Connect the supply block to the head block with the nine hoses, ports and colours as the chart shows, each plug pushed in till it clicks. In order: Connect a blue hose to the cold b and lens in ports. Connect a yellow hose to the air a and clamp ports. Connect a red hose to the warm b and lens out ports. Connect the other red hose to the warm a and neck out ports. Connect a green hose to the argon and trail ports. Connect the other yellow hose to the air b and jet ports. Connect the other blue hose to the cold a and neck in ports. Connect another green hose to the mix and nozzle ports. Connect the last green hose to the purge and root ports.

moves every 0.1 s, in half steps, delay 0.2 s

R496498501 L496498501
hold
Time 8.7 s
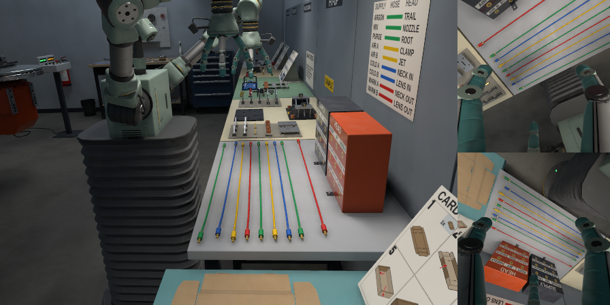C520 R497527507500600500506500600142t500418647i571541647m429541647e435481475 L520542591500600500493500400142t500582647i571459647m429459647e492502653

hold
hold
hold
L499498503
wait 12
R499496503t500501500i499500500m501500500 Lt500499500i499501500m501500500
Rt500509500i492496500m508496500 L496496501t500491500i492505500m508505500
R499494503t500512500i490494500m510494500 L496494501t500488500i490506500m510506500
Rt500511500i491494500m509494500 Lt500489500i490506500m510506500
Rt500508499i491495499m509495499 Lt500492500i491505500m509505500
R496496501t500506500i491495500m509495500 Lt500494500i490505500m510506500
Rt500505500i491495500m509495500 Lt500495500i490505500m510506500
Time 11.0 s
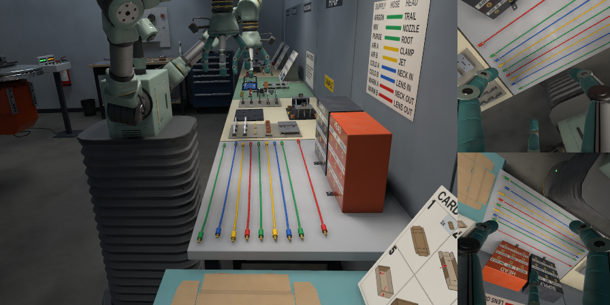C520 R497527507500600500506500600125t500429647i561535647m439535647e436481475 L520541591500600500493500400125t500571647i561465647m439465647e492501653

Rt500506500i490494500m510494500 Lt500495500i490505500m510505500
Rt500507500i490494500m510494500 Lt500493500i490506500m510506500
Rt500508500i490494500m510494500 Lt500492500i490506500m510506500
Rt500508500i490494499m510494499 Lt500492500i490506499m510506499
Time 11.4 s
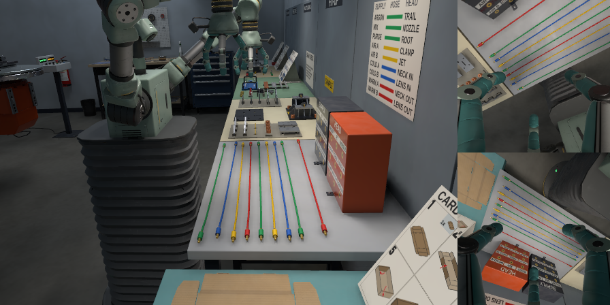C520 R497527507500600500506500600105t500437647i551529647m449529647e435481475 L520541591500600500493500400104t500564647i550471647m450471647e492501653

R497496503t500508500i490494495m510494495 L497496503t500492500i490506495m510506495
R495494504t500508500i490494491m510494491 L495496504t500492499i490506490m510506490
Rt500508500i488493487m512493487 Lt500491500i489507487m511506487
Rt500511495i490494490m510494490 Lt500489495i490506490m510506490
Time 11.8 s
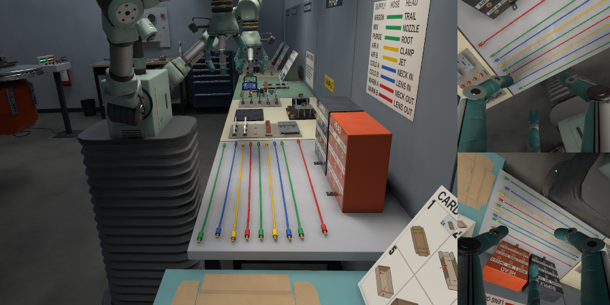C520 R497527507500600500506500600079t500446647i538522646m462522646e435481475 L520541591500600500493500400079t500554647i538478646m462478646e492501653

Rt500512492i490495494m510495494 Lt500488493i490506495m510505495
Rt500512489i492496498m508496498 Lt500488489i492504498m508505498
Rt500513490i495497500m505497500 Lt500487490m505503500
Rt500510493i497498500m503498500 Lt500490493m503502500
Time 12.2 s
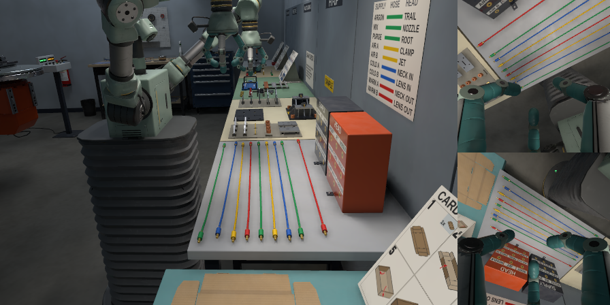C520 R497526508500600500506500600050t500459643i525515633m475515633e435481475 L520541592500600500493500400050t500541643i525485633m475485633e491501653

Rt500508497 Lt500492496i499501500
R496492501t500505499e509498497 L498490501t500495499e503496497
R496476501t500503501e509484497 L498476501e503480497
R496458501t500498501i493496496m507496496e508464499 L498456501t500502501i493504496m507504496e501462497
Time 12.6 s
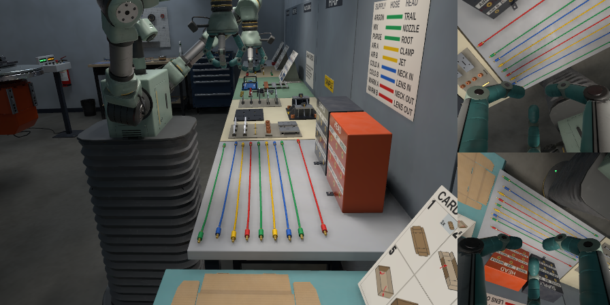C520 R497526508500600500506500600034t500473633i520512633m480512633e435481475 L520541591500600500493500400034t500528633i520488632m480488633e491501653

R499440503t500502500i500499500m500499500e508448504 L496440501t500498500i499500500m500500499e499446496
R497430503i501500500m499500500e506438506 L496432501i501500501m499499501e499438496
R497432503e506438504 L497434503i503498502m497498502e501438497
R497444503e508442497 L497444503m498499501e506446500
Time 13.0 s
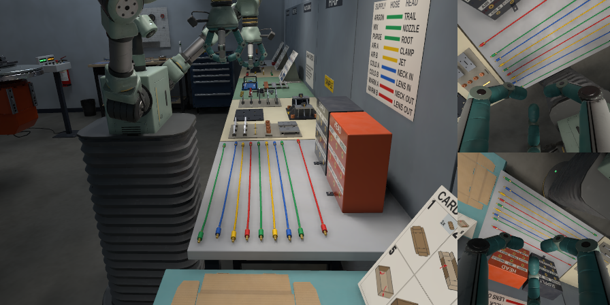C520 R497522507500600500506500600027t500474634i517510631m483510631e435477475 L520536591500600500493500400027t500526633i517490631m483491631e491497653

R498464501 Le506464500
hold
hold
hold
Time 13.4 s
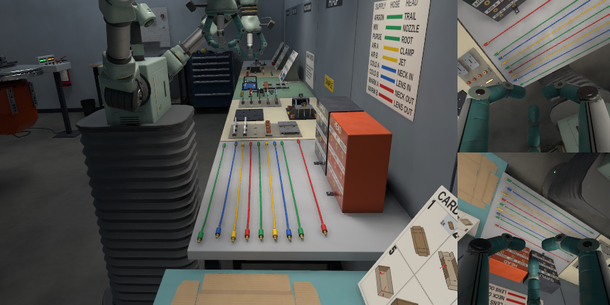C520 R497513508500600500506500600030t500477633i520511632m480511632e435468475 L520527592500600500493500400030t500523633i519489633m480489633e491488653

R497496503
hold
L496496501
hold
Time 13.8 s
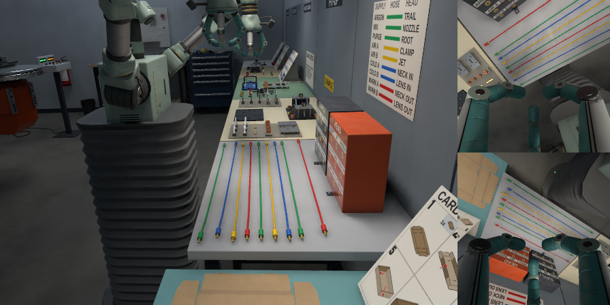C520 R497512507500600500506500600030t500477633i520511632m480511632e436468474 L520527591500600500493500400030t500523633i520488633m480489633e491487653

hold
L497500499498500501500
L494504496496502501500
L493508492493502505500e507508502
L490512489491504505500e507510502
L488516485488504508500e508510504
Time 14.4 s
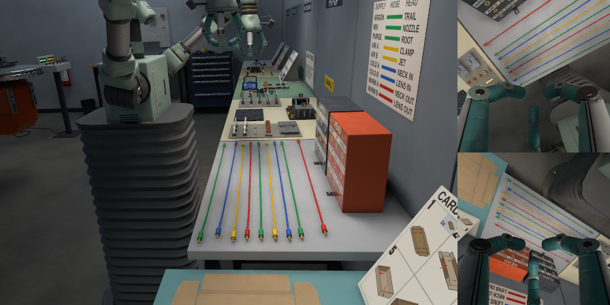C520 R497512508500600500506500600030t500477633i520511632m480511632e436468475 L520527591499600500493500400030t500523633i520488633m480489633e492487653

L484520480487506511500e510514503
L481522475483506512500e513518506
L477524470480504516500e513522508
L473526465476504517500e514526510
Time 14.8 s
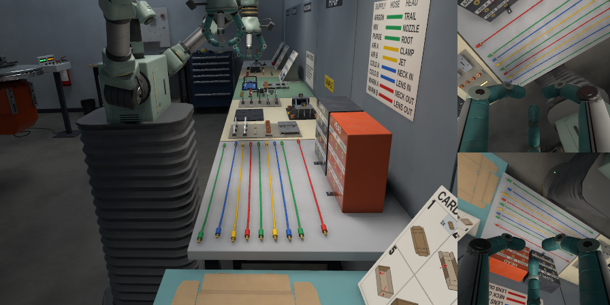C520 R497512508500600500506500600030t500477633i520511632m480511632e436468475 L519530589496600495491494401030t500523633i520488633m480489633e492489654

L469526460471502521500e517528511
L465526455468502524500e517530511
L461522450466500529500e517534513
L457518445465498532500e519536512
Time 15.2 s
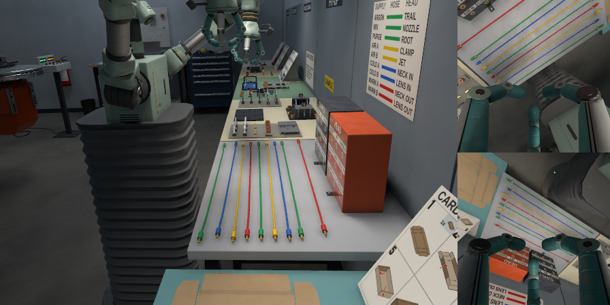C520 R497512508500600500506500600030t500477633i520511632m480511632e436468475 L515534583488598484490483402030t500523633i520488633m480489633e494492655

L452514443461494535500e520540514
L451506439458490538500e519542519
L450500437456486543500e518544521
L451490434455480548500e517546519
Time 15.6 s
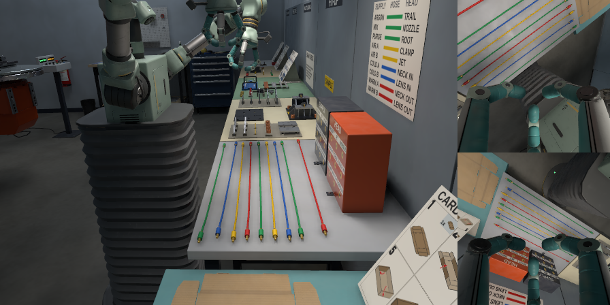C520 R497512508500600500506500600030t500477633i520511632m480511632e436468475 L509537575473591468494465407030t500523633i520488633m480489633e496496657

L455480433455476552500e518550521
L461468433454470557500e516550522
L472458433456464562500e516552522
L486448435458458566500e514550523
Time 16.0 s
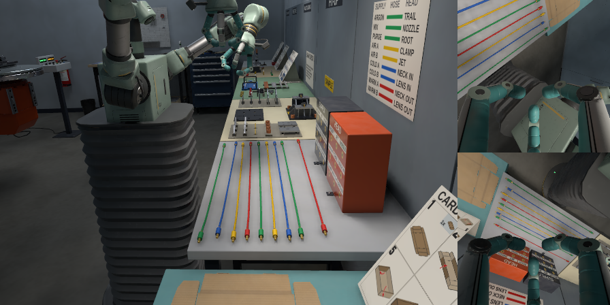C520 R497512508500600500506500600030t500477633i520511632m480511632e436468475 L502536564458573446512446417030t500523633i520488633m480489633e499502660

L499442439460452572500e512550523
L518438443463446575500e510548522
L535438449466442578500e506542523
L553440458471438580500
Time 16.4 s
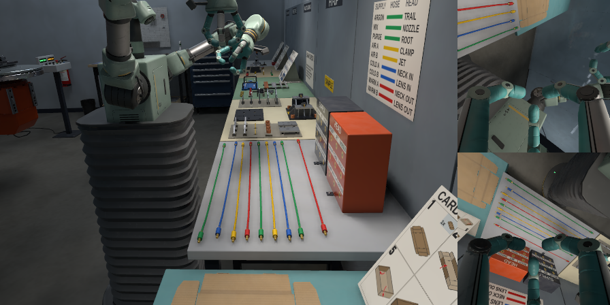C520 R497512508500600500506500600030t500477633i520511632m480511632e436467475 L498529553452544424545438436030t500523633i520488633m480489633e501509663

L569446467476436583500
L582456475481436583500
L593468486484434586500
L601484496488434587500
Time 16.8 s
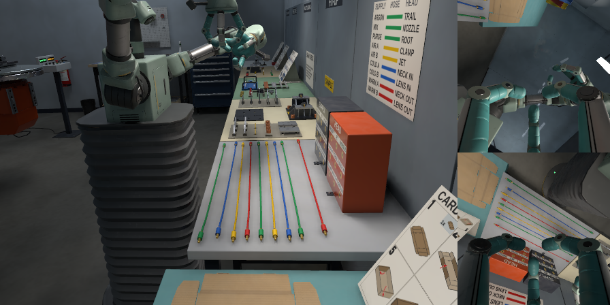C520 R497512508500600500506500600030t500477633i520511632m480511632e436468475 L505519545467514407583457464030t500523633i520488633m480489633e501515667

L605504508491434588500
L606522518495434589500
L604542529500434589500
L596562538502434590500e497520516
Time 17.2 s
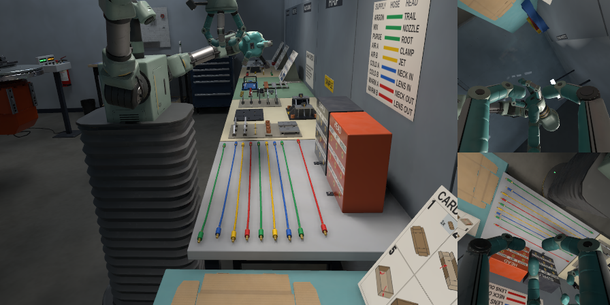C520 R497512508500600500506500600030t500477633i520511632m480511632e436468475 L521515543497498400600497497030t500523633i520488633m480489633e502519669

L587582548506434589500e498524518
L573600557510436588500e499526515
L558612567515436584500e497522516
L541622575519438583500e496518514
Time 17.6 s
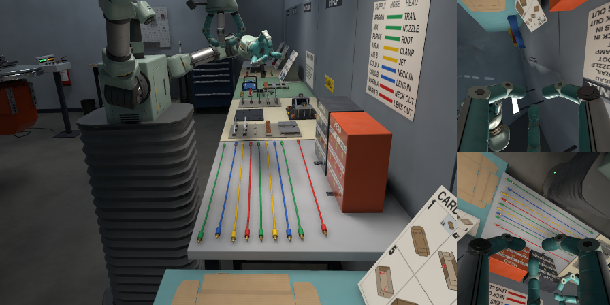C520 R497512508500600500506500600030t500477633i520511632m480511632e436468475 L537523548530504405586542529030t500523633i520488633m480489633e501522672

L524628581522440579500e496518514
L507630587525444576500e496514512
L492630590527446571500e496516514
L476626595532450565500e496516512
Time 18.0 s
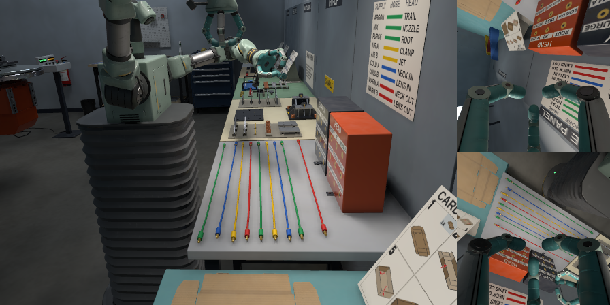C520 R497512508500600500506500600030t500477633i520511632m480511632e436468475 L546541559551529419548568555030t500523633i520488633m480489633e500526675

L464620597535452562500e498518511
L454610599535456558500e497516510
L446600598536460553500e497514510
L439588598538464548500e497512510
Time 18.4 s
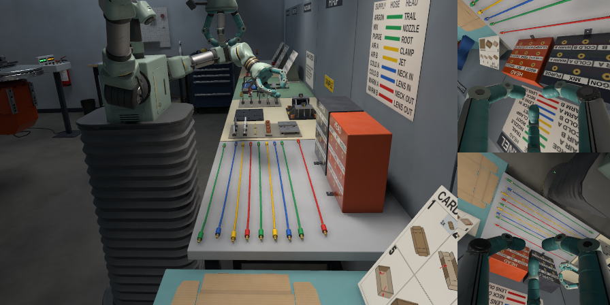C520 R497512508500600500506500600030t500477633i520511632m480511632e436468475 L544562573555559440505569572030t500523633i520488633m480489633e500528677

L436578595539468544500e498514507
L435566593539472539500e498512507
L436556588537476533500e498510505
L438546583536478530500e498510507
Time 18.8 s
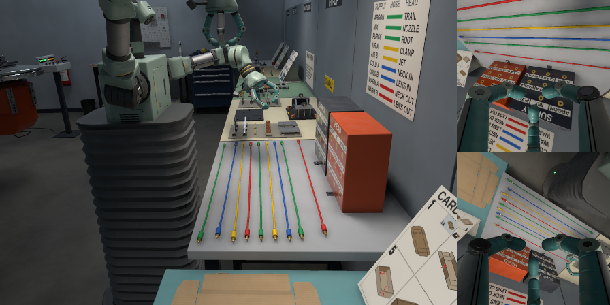C520 R497512508500600500506500600030t500477633i520511632m480511632e436467475 L536577588546581463474552581030t500523633i520488633m480489633e499530679

L441538578535482526500e498510507
L445530573531486523500e498510505
L449524567531488521500e499510504
L454518561528490518500e498510507
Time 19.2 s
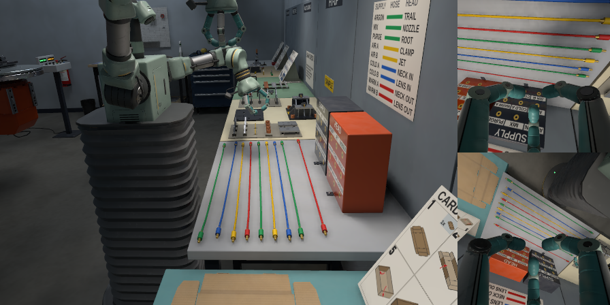C520 R497512508500600500506500600030t500477633i520511632m480511632e436467475 L526586601534592484457531585030t500523633i520488633m480489633e498532681

L460514555524492515500e499510503
L466510548522494514500e499506503
L470506542519496510500e499510503
L474504535516498509500e499504503
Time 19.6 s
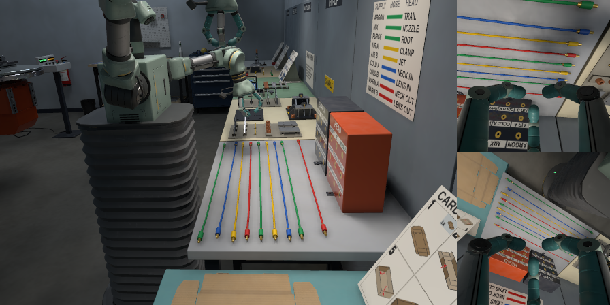C520 R497512508500600500506500600030t500477633i520511632m480511632e436468475 L519589611526597499450514585030t500523633i520488633m480489633e497533682

L478502529513498506500e499506503
L485500522510498505500e500504500
L488500515e500504500
L493498509505500502500e502504495
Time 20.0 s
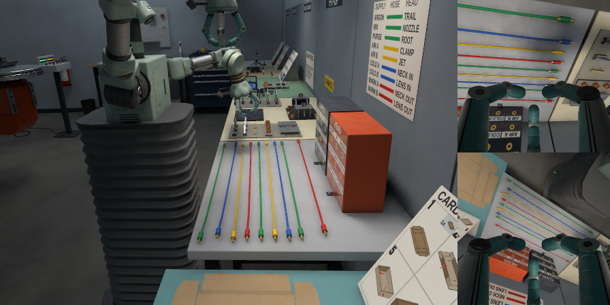C520 R497512508500600500506500600030t500477633i520511632m480511632e436467475 L515591617521598508448504585030t500523633i520488633m480489633e497534682

hold
hold
hold
hold
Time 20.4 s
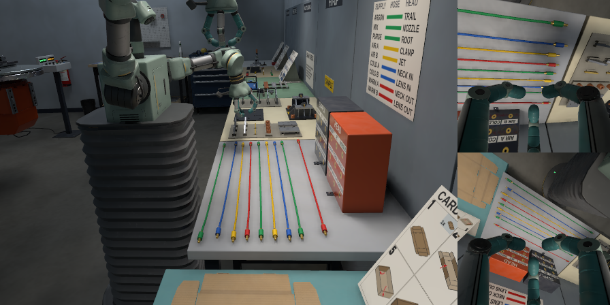C520 R497512508500600500506500600030t500477633i520511632m480511632e436468475 L514591620519598511448500585030t500523633i520488633m480489633e497534683

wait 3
R496498499502500499500
R496498499504498499500
R494500500508498497500e495502493
R494500500511496496500e491504493
R492500501516496497500e485504488
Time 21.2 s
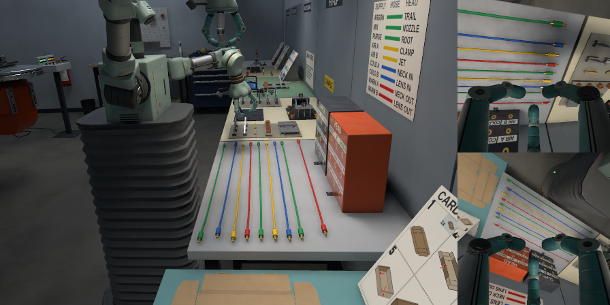C520 R497512508500600500506500600030t500477633i520511632m480511632e435468474 L514591620519598512448500585030t500523633i520488633m480489633e497534682

R492500501520494495500e482506485
R492500501523494494500e480508479
R490500501527494493500e475510477
R491498503530494489500e471514472
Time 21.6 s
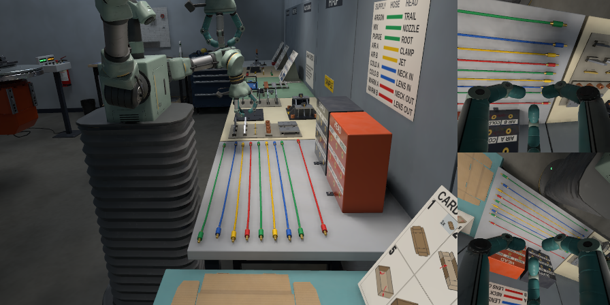C520 R496513508502600507504493600030t500477633i520511632m480511632e433468472 L514591620519598512448500585030t500523633i520488633m480489633e497534682

R489496506534494488500e468518469
R493494509540494486500e465520468
R493490511543494483500e464524464
R496486512548496481500e461526461
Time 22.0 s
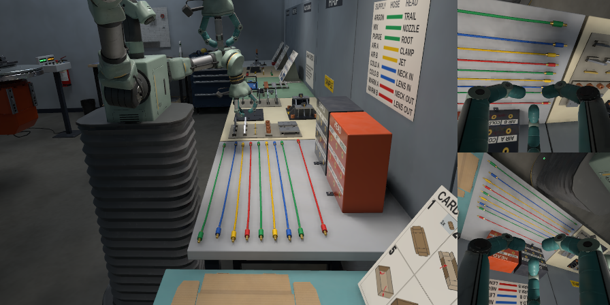C520 R495513509505597522500478598030t500477633i520511632m480511632e428470468 L514591620519598512448500585030t500523633i520488633m480489633e497534682

R498480513551498478500e457530458
R500474513557502476500e455534457
R504468511561504474500e454540455
R506460506565508473500e454546455
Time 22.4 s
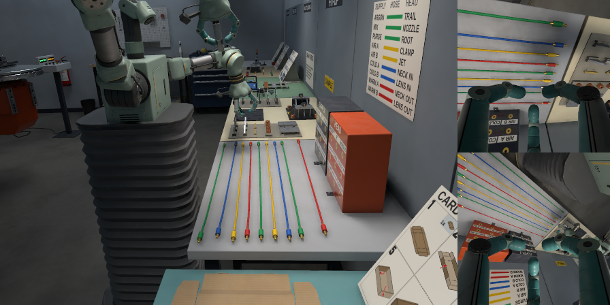C520 R495511511513589544495456590030t500477633i520511632m480511632e422474463 L514591620519598512448500585030t500523633i520488633m480489633e497534682

R511452500566512470500e455550452
R517444494570516469500e455554452
R522438484572522470500e457560451
R528436471575528473500e462564452
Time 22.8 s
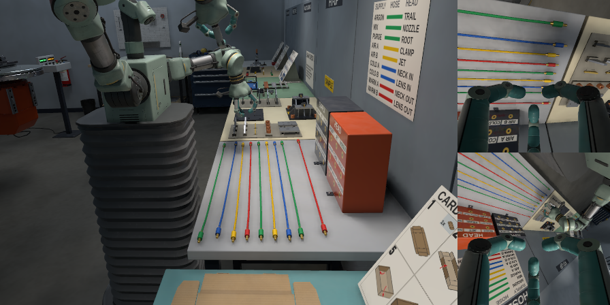C520 R496506513525568569490431572030t500477633i520511632m480511632e414480456 L514591619519598512448500585030t500523633i520488633m480489633e497534682

R531436457576532475500e464570451
R537440442577538479500e468574452
R542450428579542485500e471580453
R546462414580546491500e476584456
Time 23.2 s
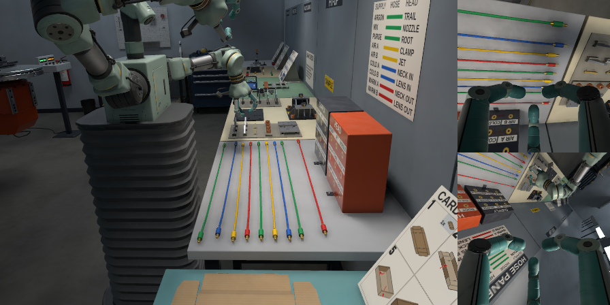C520 R501496510543534584485411543030t500477633i520511632m480511632e407489449 L514591619519598512448500585030t500523633i520488633m480489633e497534682

R550480402580548499500e483588457
R554502394577550507500e490590459
R559528392576550518500e497592461
R563558395571548528500e504592463
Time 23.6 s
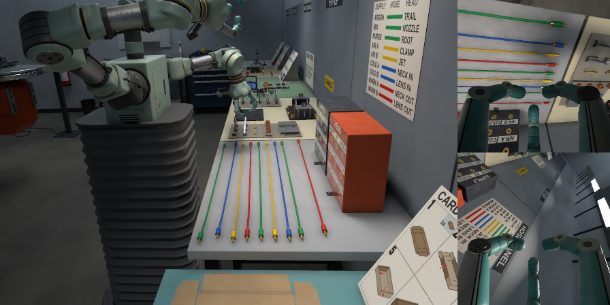C520 R508488498562497578485401508030t500477633i520511632m480511632e403501442 L514591619519598512448500585030t500523633i520488633m480489633e497534682

R564590405568544537500e511594466
R563620420562540548500e519592470
R560650443554536557500e524594472
R554674466544530565500
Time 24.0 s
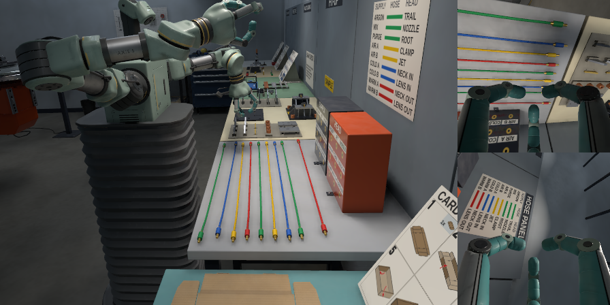C520 R519494481581479555493404473030t500477633i520511632m480511632e402514436 L514591619519598512448500585030t500523633i520488633m480489633e497534682

R543688491529524570500e542590481
R531694515515514573500e545584484
R515690531500508572500e547572488
R501680540488500568500e550564493
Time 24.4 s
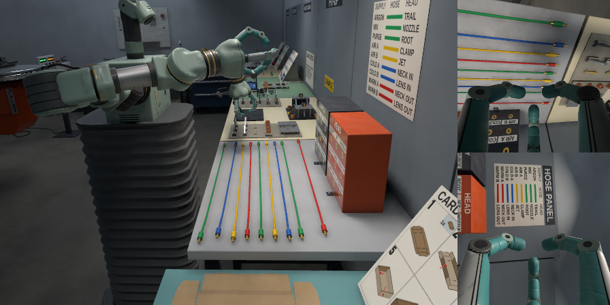C520 R528518472593494536514415449030t500477633i520511632m480511632e405528433 L514591619519598512448500585030t500523633i520488633m480489633e497534682

R488668544476492564500
R479652543466486559500
R472640540460482555500e554550498
R466626535454476550500e556542501 Le500502500
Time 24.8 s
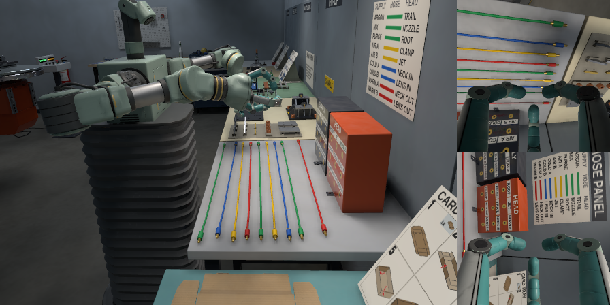C520 R530547477590527533541424450030t500477633i520511632m480511632e411538431 L514591619519598512448500585030t500523633i520488633m480489633e497534683

R459612529451472547500e558536501
R456600524450468543500e556528501
R454588520449466541500e556526503
R453578517448464538500e557520505
